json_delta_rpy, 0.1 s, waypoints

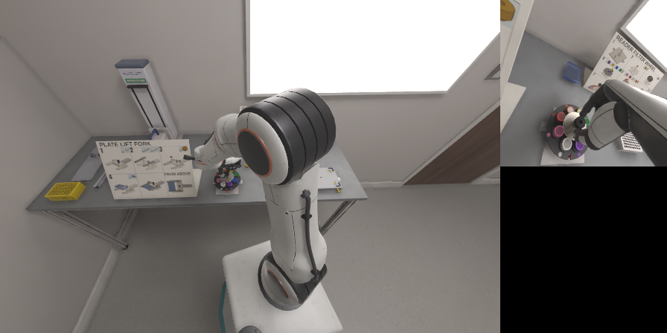R 567 81 91, 0 -1 -100, 80 -60 1, 17, tips 21 39 177, 23 91 179, 10 63 99, -14 59 88, -30 57 79. Base. Camera 15 133 767, 62 -20 -76, -31 -95 0

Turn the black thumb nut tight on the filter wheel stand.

{"arm": {"position": {"x": 0.0, "y": -0.2, "z": -0.2}, "grip": 0.07, "thumb": {"thumb_x": -17.0, "thumb_y": 7.0, "thumb_z": 0.0}, "index": {"index_x": 16.0, "index_y": -6.0, "index_z": 0.0}, "middle": {"middle_x": 0.0, "middle_y": -0.1, "middle_z": -0.8}, "ring": {"ring_x": 0.0, "ring_y": 0.0, "ring_z": -0.1}, "little": {"little_x": 0.4, "little_y": 0.0, "little_z": 0.2}}, "base": {"forward": 0.3, "left": 0.4, "turn_left": 0.0}}
